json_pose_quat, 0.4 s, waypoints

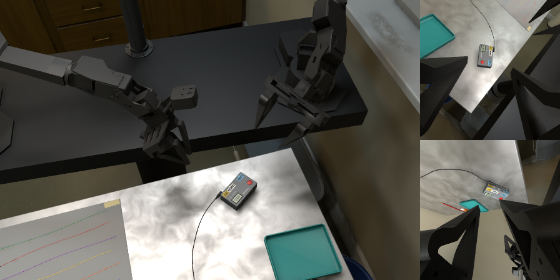R 322 90 131, 35 51 -79, -94 24 -26, 31. L 320 273 156, 35 -62 -70, -83 -56 8, 66. Camera 808 79 861, -58 7 -81, 17 98 -3
{"right": {"position": [0.322, 0.090, 0.131], "rotation": [0.316, -0.612, 0.720, 0.085], "gripper": 0.031}, "left": {"position": [0.320, 0.273, 0.156], "rotation": [0.214, 0.821, -0.418, 0.324], "gripper": 0.066}}

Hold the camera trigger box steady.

{"right": {"position": [0.336, 0.112, 0.112], "rotation": [0.364, -0.764, 0.528, -0.073]}, "left": {"position": [0.332, 0.254, 0.129], "rotation": [0.179, 0.833, -0.403, 0.335]}}
